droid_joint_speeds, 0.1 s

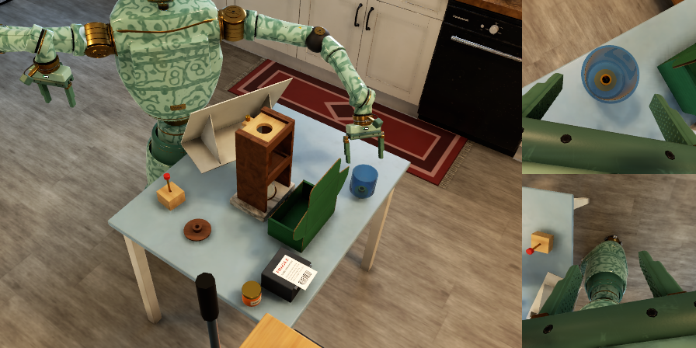R joints 158 72 -119 115 -115 137 -161, 377 -367 419, -1 0 -100, -48 -88 0, 72. L joints 89 70 -95 61 116 -52 -2, 593 592 155, 51 -2 -86, -4 -100 0, 110. Torso joints 270. Base. Camera 1754 -96 1402, -67 18 -72, 25 97 1

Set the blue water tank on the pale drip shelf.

[0.00, 0.00, 0.00, 0.00, 0.00, 0.00, 0.00, 0.34, -0.08, -0.12, 0.02, -0.17, 0.06, 0.06, -0.10, 0.00, 0.000, 0.000, 0.000, 0.00]
